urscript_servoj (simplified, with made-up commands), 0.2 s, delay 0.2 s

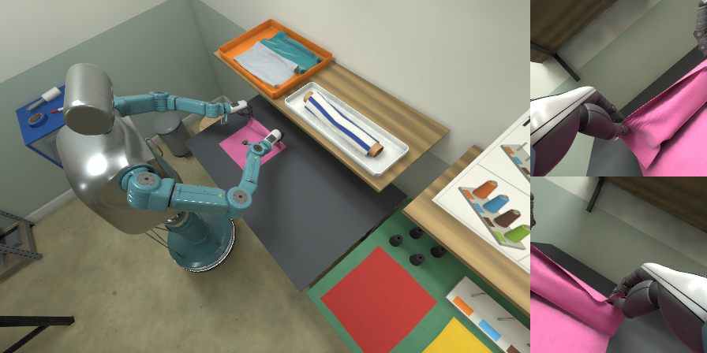R joints 61 35 -77 83 1 -32 87, 648 -133 73, 40 30 -87, 90 4 42, 0, tips 13 51 120, 22 53 124, 4 58 126. L joints 57 26 -71 85 -2 -50 75, 643 95 80, 42 -12 -90, -90 6 -42, 0, tips 14 -41 125, 22 -50 126, 4 -46 123. Torso joints 302. Base. Camera 230 -808 1073, 21 47 -86, 79 -60 -13
right: servoj([1.0567, 0.6148, -1.3470, 1.4558, 0.0146, -0.5636, 1.5254])
right: rq_move(255)
right: set_thumb([0.013, 0.051, 0.120])
right: set_index([0.022, 0.053, 0.124])
right: set_middle([0.004, 0.058, 0.126])
left: servoj([0.9971, 0.4560, -1.2367, 1.4878, -0.0300, -0.8675, 1.3114])
left: rq_move(255)
left: set_thumb([0.014, -0.041, 0.125])
left: set_index([0.022, -0.050, 0.126])
left: set_middle([0.004, -0.046, 0.123])
set_torso([0.302])
set_base([0.000, 0.000, 0.0000])

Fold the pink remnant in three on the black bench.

right: servoj([0.9747, 0.6269, -1.3216, 1.4944, -0.0854, -0.5765, 1.5746])
right: set_thumb([0.019, 0.070, 0.109])
right: set_index([0.019, 0.035, 0.116])
right: set_middle([0.005, 0.046, 0.120])
left: servoj([0.9297, 0.4724, -1.2430, 1.5282, -0.1100, -0.8755, 1.3609])
left: set_thumb([0.019, -0.077, 0.106])
left: set_index([0.018, -0.026, 0.113])
left: set_middle([0.005, -0.039, 0.119])
